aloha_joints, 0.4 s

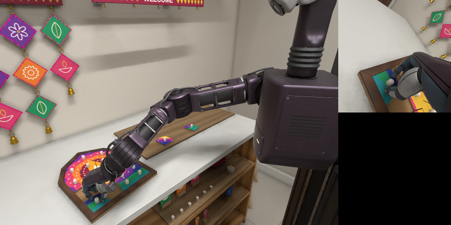R joints 80 -7 -98 69 41 -73 85, 566 160 788, 8 -1 -100, 100 4 8, 12, tips 13 22 104, 13 57 106, 5 37 62, -8 34 55, -18 33 50. Torso joints 553. Base. Camera 239 533 1255, 23 -89 -40, -97 -24 -3
[1.397, -0.116, -1.715, 1.200, 0.715, -1.269, 1.480, 0.15, 0.013, 0.022, 0.104, 0.013, 0.057, 0.106, 0.005, 0.037, 0.062, -0.008, 0.034, 0.055, -0.018, 0.033, 0.050, 0.553, 0.000, 0.000, 0.000]

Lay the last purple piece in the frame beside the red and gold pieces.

[1.443, -0.091, -1.662, 1.252, 0.776, -1.320, 1.446, 0.19, 0.013, 0.020, 0.104, 0.013, 0.058, 0.106, 0.005, 0.037, 0.062, -0.008, 0.034, 0.055, -0.018, 0.033, 0.049, 0.553, 0.000, 0.000, 0.000]
